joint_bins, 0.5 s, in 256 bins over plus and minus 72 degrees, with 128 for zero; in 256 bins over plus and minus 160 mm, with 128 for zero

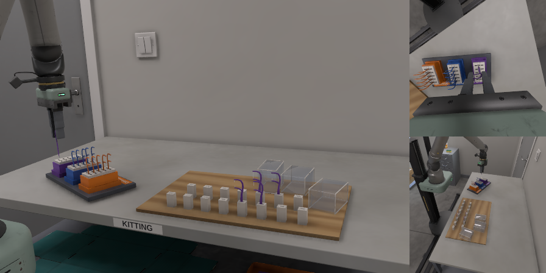R joints 14 26 43 111 -23 52 -115, 469 167 130, -1 -1 -100, 41 91 -1, 19. Torso joints 521. Base. Camera -343 -639 359, 88 41 -23, 41 -91 -5

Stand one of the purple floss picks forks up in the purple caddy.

126 130 126 128 125 126 130 39 128 128 128 128
